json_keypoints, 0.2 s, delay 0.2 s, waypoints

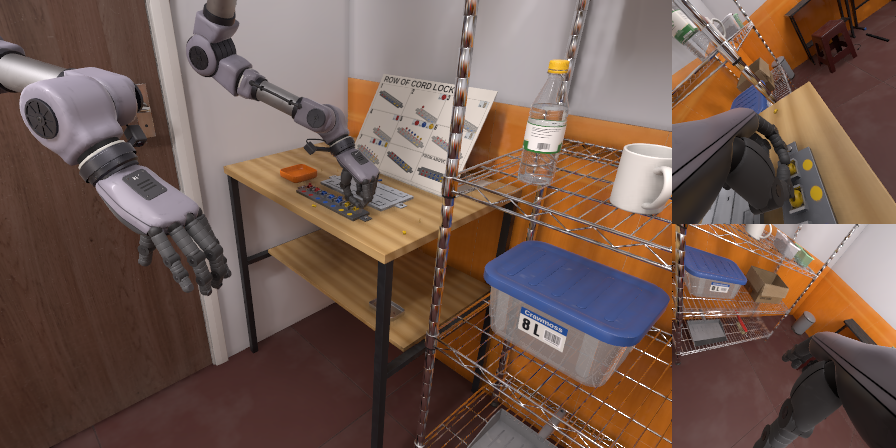R 167 -270 969, 0 0 -100, 100 0 0, 96, tips 15 -12 123, 26 105 124, 5 106 125, -16 106 122, -40 102 103. L 234 284 822, 0 0 -100, -94 34 0, 0, tips 15 -38 108, 21 -51 110, 5 -44 66, -12 -41 59, -27 -39 54. Base. Camera 524 -649 1273, -31 83 -45, 94 34 -1
{"right": {"points": [166.8, -270.5, 1089.2, 108.7, -270.4, 969.2, 224.7, -270.5, 969.1], "thumb": [15.0, -12.1, 123.1], "index": [25.9, 105.4, 124.4], "middle": [5.0, 106.4, 125.3], "ring": [-16.1, 106.2, 121.7], "little": [-39.7, 102.0, 103.2]}, "left": {"points": [233.8, 284.4, 941.9, 224.5, 287.9, 821.9, 243.3, 281.0, 821.9], "thumb": [15.2, -38.1, 108.4], "index": [21.2, -51.3, 109.9], "middle": [5.0, -43.7, 65.9], "ring": [-11.6, -41.2, 59.2], "little": [-27.5, -39.2, 53.8]}, "base": [0.0, 0.0, 0.000]}

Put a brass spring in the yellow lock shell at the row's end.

{"right": {"points": [166.4, -271.4, 1088.9, 108.7, -270.5, 968.8, 224.7, -270.6, 969.1], "thumb": [15.0, -12.0, 123.1], "ring": [-16.1, 106.2, 121.8]}, "left": {"points": [233.6, 284.5, 941.9, 224.3, 287.8, 821.9, 243.2, 281.3, 821.9], "thumb": [16.2, -42.3, 106.6], "index": [21.3, -47.6, 107.8], "middle": [5.0, -43.7, 65.8], "ring": [-11.4, -41.3, 59.1], "little": [-27.1, -38.5, 54.5]}}
